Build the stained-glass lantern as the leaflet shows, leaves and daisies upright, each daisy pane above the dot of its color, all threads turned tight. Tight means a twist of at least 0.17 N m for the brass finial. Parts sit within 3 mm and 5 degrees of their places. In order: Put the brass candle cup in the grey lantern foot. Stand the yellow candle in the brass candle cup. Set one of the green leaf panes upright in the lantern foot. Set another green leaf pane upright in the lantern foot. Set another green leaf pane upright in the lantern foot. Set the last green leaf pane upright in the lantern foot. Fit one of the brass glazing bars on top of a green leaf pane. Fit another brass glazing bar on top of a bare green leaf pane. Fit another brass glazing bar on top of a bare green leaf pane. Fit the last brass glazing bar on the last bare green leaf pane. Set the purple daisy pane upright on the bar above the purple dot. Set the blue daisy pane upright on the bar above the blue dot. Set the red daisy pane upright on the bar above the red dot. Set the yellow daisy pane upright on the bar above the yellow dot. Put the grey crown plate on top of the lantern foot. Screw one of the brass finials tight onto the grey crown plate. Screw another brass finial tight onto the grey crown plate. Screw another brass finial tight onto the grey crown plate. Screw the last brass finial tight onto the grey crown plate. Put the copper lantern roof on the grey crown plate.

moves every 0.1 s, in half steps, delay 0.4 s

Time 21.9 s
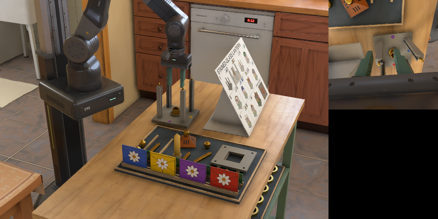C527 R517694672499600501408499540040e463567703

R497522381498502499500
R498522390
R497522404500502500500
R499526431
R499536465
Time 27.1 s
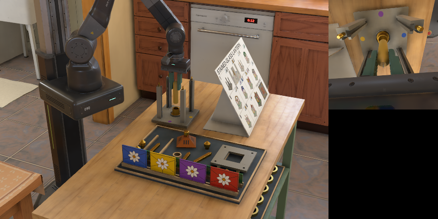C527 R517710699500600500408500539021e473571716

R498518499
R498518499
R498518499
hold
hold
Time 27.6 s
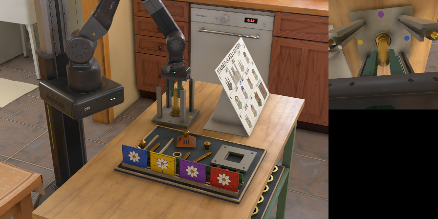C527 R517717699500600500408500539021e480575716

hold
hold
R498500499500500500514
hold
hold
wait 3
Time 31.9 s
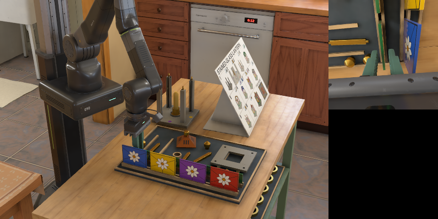C527 R481730614500600500457500410021e468589656

hold
hold
R500496500
R500474500
R499450502
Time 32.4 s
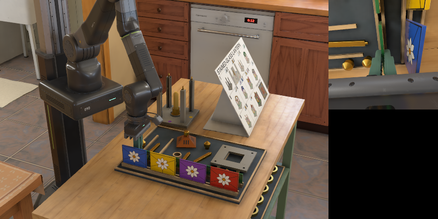C527 R481732614500600500457500410004e469591655

R500438506
R504438517
R516442543
R524444570500498500500
R533446592
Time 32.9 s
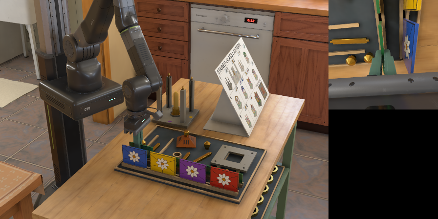C527 R481725614500600500457500410004e467587657

R536446604500498500500
R537446607
R537446607501498498500
R537448607
R537448607502496501500
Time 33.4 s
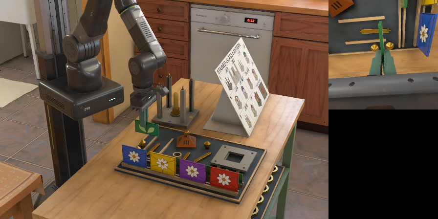C527 R488710630500600500458500409004e463576673

R538446605
R537446607
R537448607501498498500
R537450603
R531460585503498499500
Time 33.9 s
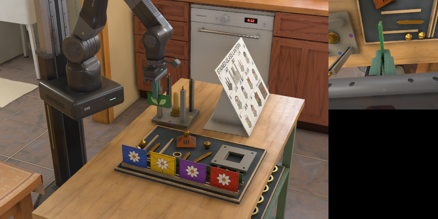C527 R499695662499600499460499408004e455564700

R524474565
R515502538
R506524517
R500522504
R500508500500500500500
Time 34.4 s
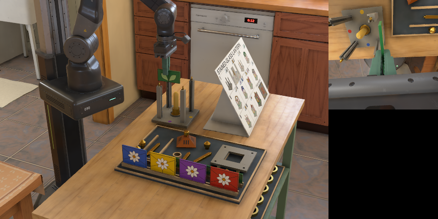C527 R508684685500600499461499408004e447561711

hold
hold
hold
hold
hold
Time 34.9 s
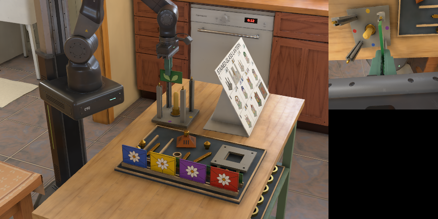C527 R509687688500600500461500408004e450561712

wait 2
R498514499
R498528499
R498530499
R498526499
R498528499
R498534499
R498550499
R498564499
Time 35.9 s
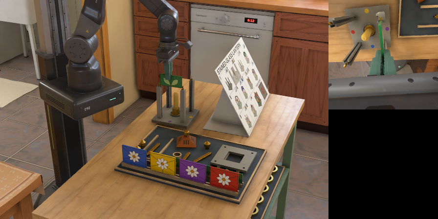C527 R509693688500600500462500408004e454563711

R500572500
R498572499
R498572499
R498570499
R498566499
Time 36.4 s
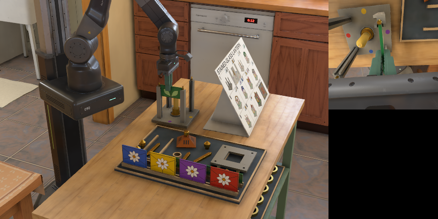C527 R509706688500600500462500408004e465567710

R498558499
R498542499
R498526499
R498510499
hold
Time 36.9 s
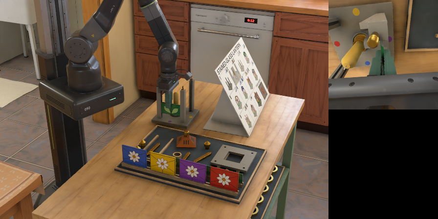C527 R509725688500600500462500408004e484578708

hold
R498502499500500500513
hold
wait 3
R497498501
R498480499
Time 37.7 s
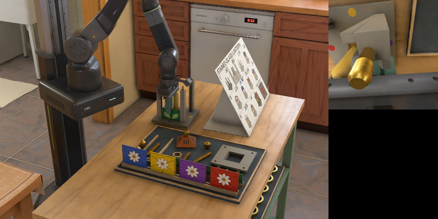C527 R509730688500600500462500408004e490583707

R499448497
R498426482500500500503
R496426455
R496448423500502500500
R496476395
